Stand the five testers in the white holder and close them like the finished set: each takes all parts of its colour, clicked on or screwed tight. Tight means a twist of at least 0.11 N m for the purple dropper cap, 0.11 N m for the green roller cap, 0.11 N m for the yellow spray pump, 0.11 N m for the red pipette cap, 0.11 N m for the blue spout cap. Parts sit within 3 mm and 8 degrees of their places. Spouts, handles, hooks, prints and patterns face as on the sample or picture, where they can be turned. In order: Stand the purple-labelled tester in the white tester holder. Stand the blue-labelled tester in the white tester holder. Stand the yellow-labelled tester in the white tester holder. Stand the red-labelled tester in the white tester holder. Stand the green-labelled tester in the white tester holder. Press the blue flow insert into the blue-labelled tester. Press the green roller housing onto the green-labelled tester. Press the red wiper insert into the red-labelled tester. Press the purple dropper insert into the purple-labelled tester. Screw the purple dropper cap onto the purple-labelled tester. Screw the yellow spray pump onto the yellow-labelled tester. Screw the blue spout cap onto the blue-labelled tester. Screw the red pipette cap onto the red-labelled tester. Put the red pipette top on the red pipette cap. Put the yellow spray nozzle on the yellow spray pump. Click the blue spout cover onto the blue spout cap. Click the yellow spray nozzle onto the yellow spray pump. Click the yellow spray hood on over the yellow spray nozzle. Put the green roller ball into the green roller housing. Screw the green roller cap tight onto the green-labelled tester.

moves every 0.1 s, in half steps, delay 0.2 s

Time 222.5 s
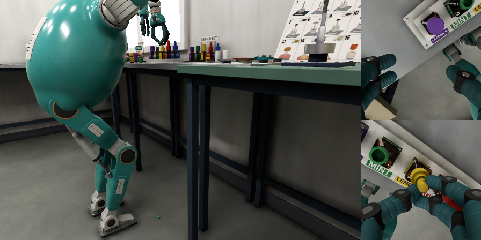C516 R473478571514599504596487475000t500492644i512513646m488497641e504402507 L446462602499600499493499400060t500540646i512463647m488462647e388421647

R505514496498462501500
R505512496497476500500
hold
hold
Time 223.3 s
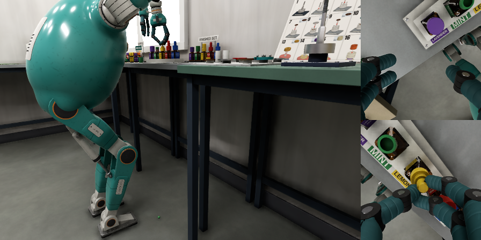C516 R474478570511599506599489495000t500492644i512513646m488497641e507405504 L446462602499600499493499400060t500540646i512463647m488462647e389421647

R501514502498538501500e489492512
R503514500497538500500
R503514500497538500500
R503514500498534501500
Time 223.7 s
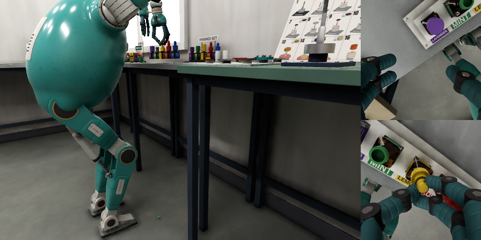C516 R473479571511599502595491469000t500492644i512512646m488497641e505403506 L446462602499600499493499400060t500540646i512463647m488462647e389421647

R503512500498522501500
hold
hold
R503512497498484501500
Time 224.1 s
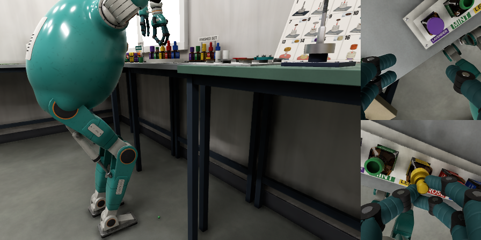C516 R473479571510599499586491450000t500491645i512512646m488497641e503402508 L446462602499600499493499400060t500540646i512463647m488462647e389421647

R502512496500468500500
R505512496499460498500
R505510496497460500500
R505510496498460501500e511510494
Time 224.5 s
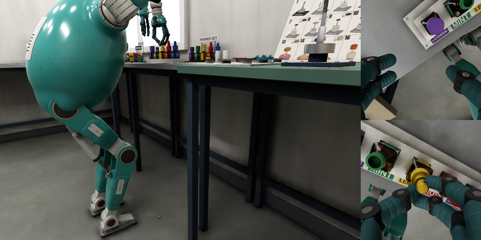C516 R473479571511599502593491464000t500491645i512512646m488497641e504403507 L446462602499600499493499400060t500540646i512463647m488462647e389421647

R505512496498460501500
R505512496497462500500
R505510496497468500500
R503510497498482501500
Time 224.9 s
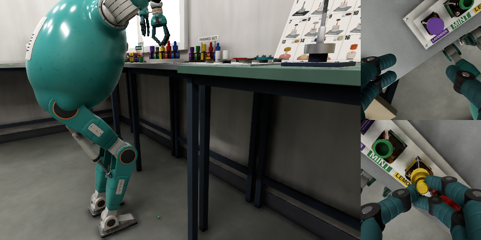C516 R474479570510599504599490492000t500491645i512512646m488496641e506404506 L446462602500600499493499400060t500540646i512463647m488462647e388420647

hold
hold
R502510499497510500500
R502508499497524500500
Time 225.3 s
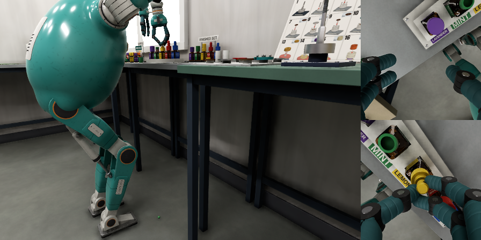C516 R474479570509599505600490502000t500491645i512512646m488496641e507406505 L446462602499600499493499400060t500540646i512463647m488462647e388421647

R500506500500530500500
R500506500500530500500
R500506500498530501500
R501504502498528501500
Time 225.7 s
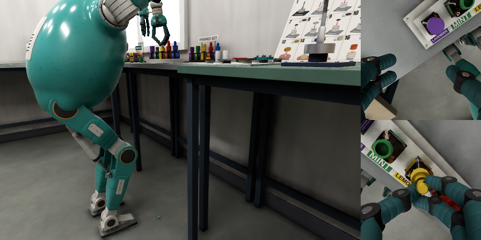C516 R474479570510599504598490485000t500491645i512512646m488496641e506405506 L446462602499600499493499400060t500540646i512463647m488462647e388421647

R501504502500524500500e489492506
R500504500500518500500
R500504500498510501500
hold
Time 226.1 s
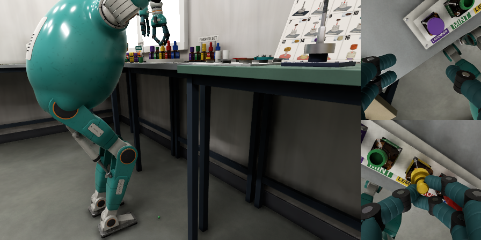C516 R473479571510599501594491466000t500491645i512512646m488496641e505403507 L446462602499600499493499400060t500540646i512463647m488462647e389421647

hold
R502502499499500498500t500511496i500485494m500496498
Rt500500501i500499500m500499500
R500502500500500500500t500499500i500501500m500502500
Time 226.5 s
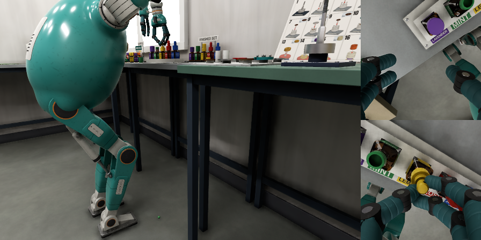C516 R473479571510599501593491463000t500491645i512512646m488496641e504403507 L446462602499600499493499400060t500540646i512463647m488462647e389421647

Rt500498499i500503500m500503500
Rt500497499i500503500m500504500
Rt500492500i500508500m500514502
Rt500492500i500509500m500517503
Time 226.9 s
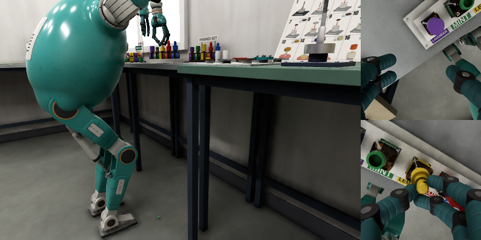C516 R473479571510599500592490463001t500488645i512515646m488499642e504403507 L446462602499600499493499400060t500540646i512463647m488462647e389421647

R503498500500500503500t500493500i500505500m500516504
R504486502500500513500t500496500i500500501m500511503
R508474504501500520500t500502500i500496500m500503502
R508472504500500516500i500496500
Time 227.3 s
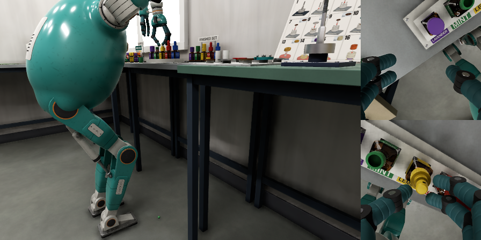C516 R474479571508600500593492463021t500480645i512522646m488515645e504403507 L446462602499600499493499400060t500540646i512463647m488462647e389421647

R508476504t500501500i500499500m500501501
R504486502t500507498i500494499m500495499
Rt500501500i500497500m500499500
Rt500509497i500493498m500493498
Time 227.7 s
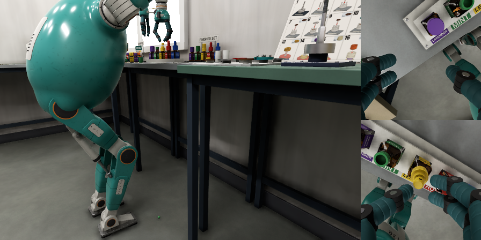C516 R475473572499600500593501463019t500482645i512519647m488517646e507405504 L447462602499600499493499400060t500540646i512463647m488462647e389421647

Rt500498501i500499500m500501500
R500500500500496500500t500501501i500497500m500497500
R497500497500484500500t500501502i500498501m500498501
R496502493500470500500i500497501
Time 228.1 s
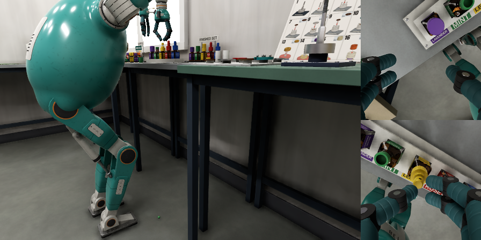C516 R475473572500600500593501464010t500487644i512514646m488513646e507405504 L446462602499600499493499400060t500540646i512463647m488462647e389421647

R498504494500462500500t500504500i500496500m500496500
R500504497500462500500t500505500i500495500m500496500e506508501
R503504500500462500500t500505500i500495500m500496500
R503504500500462500500t500505500i500495500m500496500
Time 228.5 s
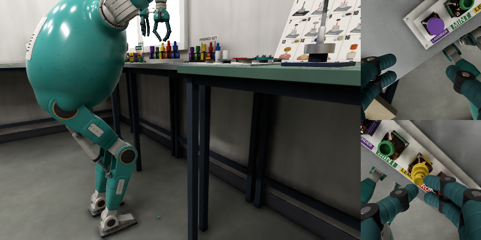C516 R475473571500600500599500486004t500489645i512511647m488510646e508406503 L446462602499600499493499400060t500540646i512463647m488462647e389421647

R503504500500462500500i500495500m500496500
R501502502500464500500t500503499i500498499m500498499
R501504502500478500500t500506497i500495498m500495498
R500506500t500510495i500493497m500493497
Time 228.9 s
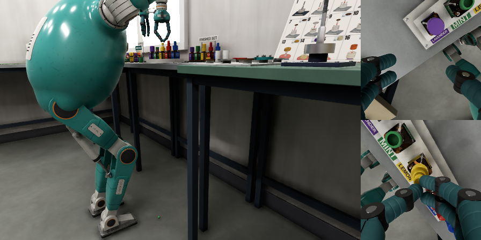C516 R475474571500600501599500515000t500494645i512506647m488506646e510409504 L447462602499600499493499400060t500540646i512463647m488462647e389421647

R500506500t500510495i500493497m500493497
R502508499t500505498i500496499m500497499
Rt500503499i500497499
hold
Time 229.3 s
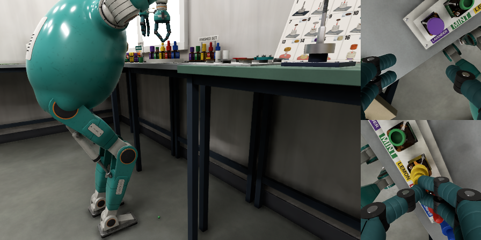C516 R475474571500600501598500521000t500497644i512505646m488504645e510410504 L446462602499600499493499400060t500540646i512463647m488462647e389421647

hold
R499510498498516501500e496494501
R499512498498532501500
R500512497500540500500
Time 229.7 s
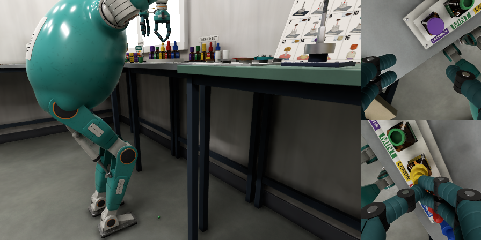C516 R475474571500600501598500520000t500497644i512505646m488505646e510410504 L446462602499600499493499400060t500540646i512463647m488462647e389421647

R500514497500540500500
R499514498497540500500
R499514498497542500500
R500516497498542501500
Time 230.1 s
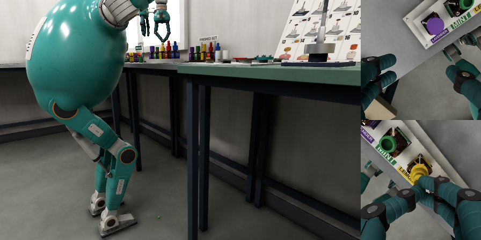C516 R475475570500600502600501492000t500497644i512505646m488505646e509407503 L446462602499600499493499400060t500540646i512463647m488462647e388421647

R500516497498538501500t500503499
R503516497497524500500t500504499i500495498m500496499
Rt500505498m500495498
Rt500506498i500494498
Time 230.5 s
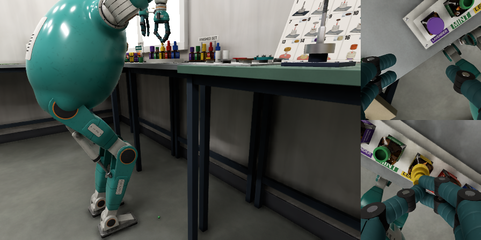C516 R474475570499600502594501466000t500497644i512506646m488505646e508406503 L446462602499600499493499400060t500540646i512463647m488462647e388421647

Rt500507497i500493497m500494497
R504514499497500500500
R507514499494488505500i500492497e504508505
R507514499493476511500
R510514500492472512500
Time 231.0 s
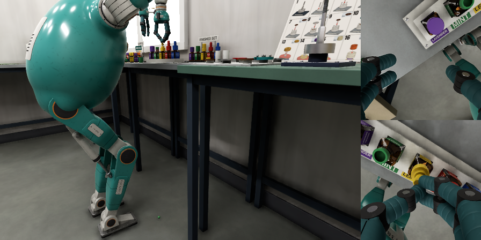C516 R474475570499600501594501466000t500497644i512505646m488504645e508406503 L446462602499600499493499400060t500540646i512463647m488462647e388421647

R510514500492470512500t500508497
R508516501493468514500
R508516501493468514500
R508516501495470512500
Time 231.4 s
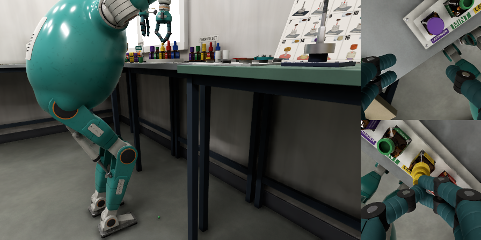C516 R475475571490599496599509487000t500497644i512505646m488504645e510409504 L446462602499600499493499400060t500540646i512463647m488462647e389421647

R506516501496472511500
R503514500496482508500
Rm500494497
hold
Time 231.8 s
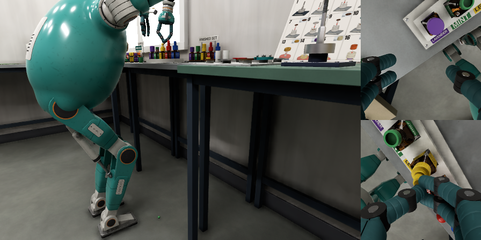C516 R477475571483598490598518508000t500499643i512505647m488504646e512415506 L446462602499600499493499400060t500540646i512463647m488462647e389421647

hold
R499510498497514500500
R497512500496528501500
R497514500496536501500e499494493
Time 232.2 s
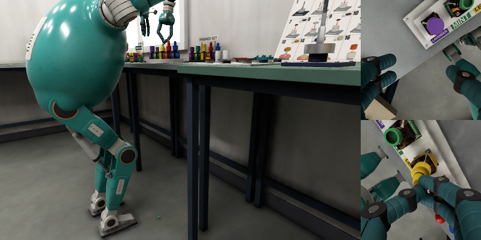C516 R477476571482598490598519508000t500499643i512505647m488505645e513415506 L446462602499600499493499400060t500540646i512463647m488462647e389421647

R497514497494536502500e500492490
R497516497494536502500
R497518497494534502500
R497518497496522501500i500492496
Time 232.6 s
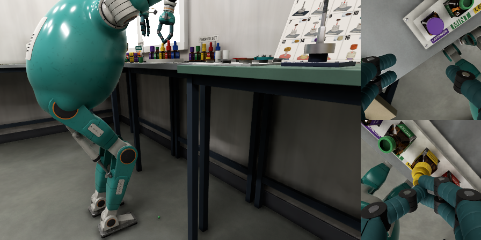C516 R476476571478597492597520484000t500499643i512505647m488505646e513414504 L446462602499600499493499400060t500540646i512463647m488462647e389421647

hold
R499518498
hold
hold
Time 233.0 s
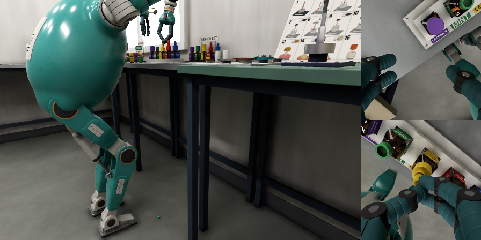C516 R476476571477597494594521471000t500499643i512506647m488505646e513413503 L446462602499600499493499400060t500540646i512463647m488462647e389421647

hold
hold
R497520497
R496524498
R497526497
R497526497
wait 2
R496522498495512497500
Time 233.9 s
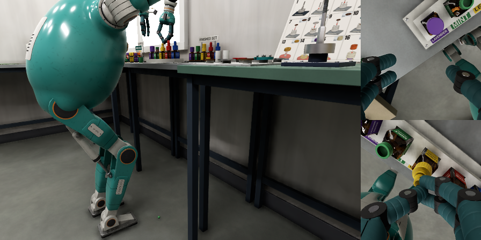C516 R476476571477597495594521471000t500500642i512506647m488505646e513413503 L446462602499600499493499400060t500540646i512463647m488462647e389421647

R496516498492524494500
R494512499491530492500
R494510499491530492500
R494508499492530491500
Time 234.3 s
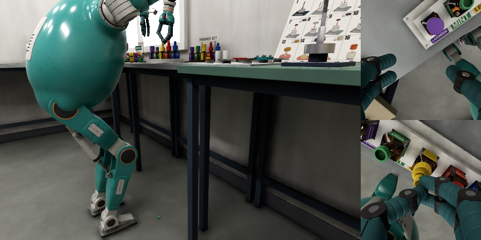C516 R476476571479598495590517461000t500500642i512506647m488505646e512412503 L446462602499600499493499400060t500540646i512463647m488462647e389421647

R494508499494530492500
R494508499495530494500
R496508501496528495500e488484502
R497508500497518497500
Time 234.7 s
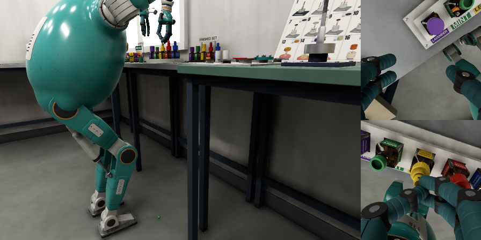C516 R475475571484599494580510441000t500500643i512506646m488505646e510409504 L446462602499600499493499400060t500540646i512463647m488462647e389421647

hold
hold
R500508500498502501500
hold
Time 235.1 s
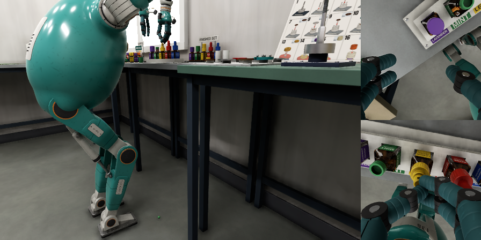C516 R475475571486599495574508433000t500500643i512506646m488505646e508406504 L446462602499600499493499400060t500540646i512463647m488462647e389421647

R500506500
R500502500
R500498500
R500494500500502497500t500505497
R498490504504502486500t500500499i500497498m500497499
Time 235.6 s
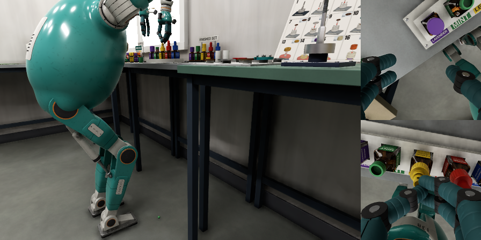C516 R475475571485599495574508433000t500500643i512505646m488505646e508406504 L446462602499600499493499400060t500540646i512463647m488462647e389421647

R498488507509500477500t500491501i500505500m500505500
R498488504509500480500t500485502i500511501m500510501
R498490501505500488500t500486502i500511501m500511501
hold
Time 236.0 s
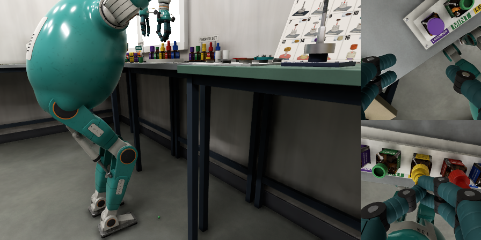C516 R475473572494600498574503433000t500497644i512505646m488505646e506403504 L446462602499600499493499400060t500540646i512463647m488462647e389421647

hold
hold
hold
R497502503500484500500t500496500i500504500m500504500
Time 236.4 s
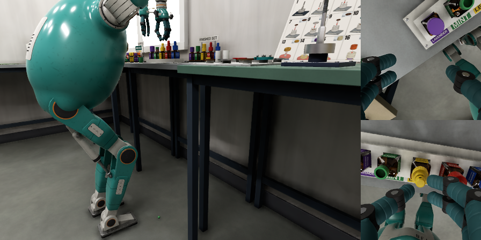C516 R475472572500600501574501433015t500483646i512516647m488516647e504401503 L447462602499600499493499400060t500540646i512463647m488462647e389421647

R494504502500468500500t500491500i500509500m500508500
R496510501500462500500i500508500m500508500
R498514501500462500500
R500520500500462500500e507512505
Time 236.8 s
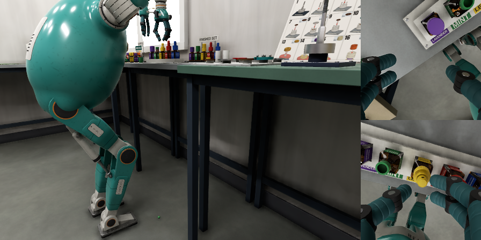C516 R474473572500600501584501445025t500478646i512521647m488520647e505402504 L446462602499600499493499400060t500540646i512463647m488462647e389421647

R499524498500460500500
R499528498500460500500
R502530499500462500500
R502530499500462500500
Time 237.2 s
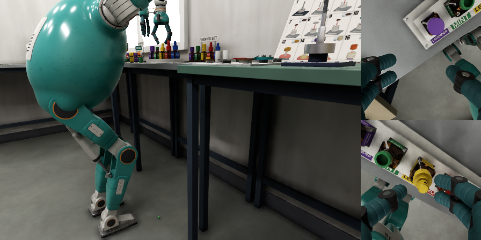C516 R474477572500600501596500472033t500474646i512524647m488524647e507405505 L446462602499600499493499400060t500540646i512463647m488462647e389421647

R500528500500464500500
R500522500500478500500
R500514500t500504500i500495500m500496500
Rt500505500m500495500
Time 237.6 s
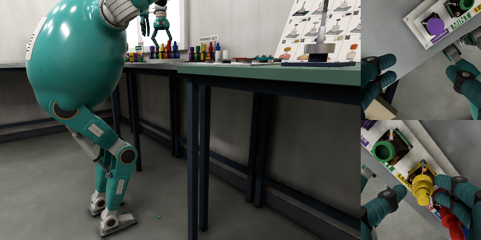C516 R474484572500600500600500499033t500474646i512524647m488524647e509410507 L447462602499600499493499400060t500540646i512463647m488462647e389421647

R500504500t500505500i500494500m500495500
R500502500t500505500i500494500m500495500
Rt500505500i500494500m500495500
Rt500501500i500499500m500499500
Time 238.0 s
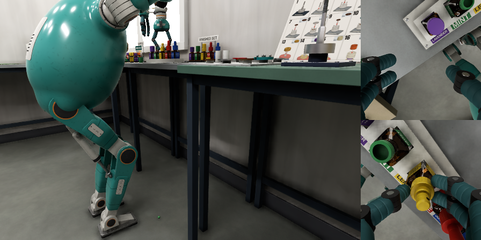C516 R474485572500600501600500500024t500479646i512520647m488520647e510411507 L446462602499600499493499400060t500540646i512463647m488462647e389421647

Rt500514494i500489495m500490496
Rt500526486i500479490m500480491
R500500500500502500500t500535479i500472486m500473487
R500500500500514500500
R498500501500526500500t500532481m500473487
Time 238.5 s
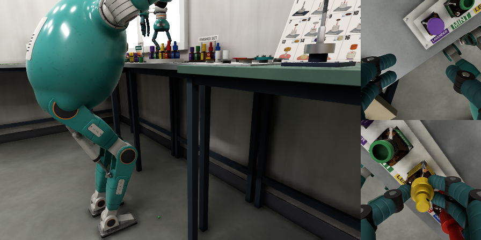C516 R474485572500600501600500500018t500482645i512517646m488518646e510411507 L446462602499600499493499400060t500540646i512463647m488462647e389421647

R498500501500534500500t500532482e492486499
R500500500500536500500
R500498500500524500500
hold
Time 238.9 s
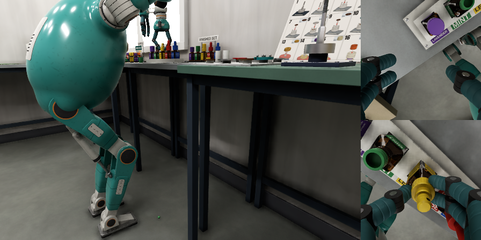C516 R474485572500600501598500480017t500483644i512517646m488518646e509410507 L447462602499600499493499400060t500540646i512463647m488462647e389421647

hold
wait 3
R499498498
hold
hold
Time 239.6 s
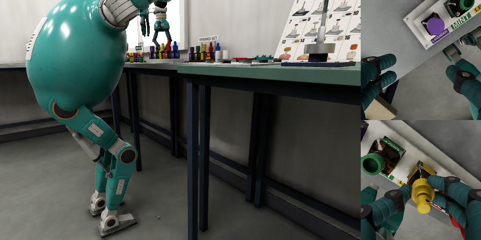C516 R474485572500600500596500474017t500483644i512516646m488518646e508409507 L447462602499600499493499400060t500540646i512463647m488462647e389421647

R497498500500510500500
R497498500500520500500
R499498498500516503500
R499498498t500525488i500481492m500477491
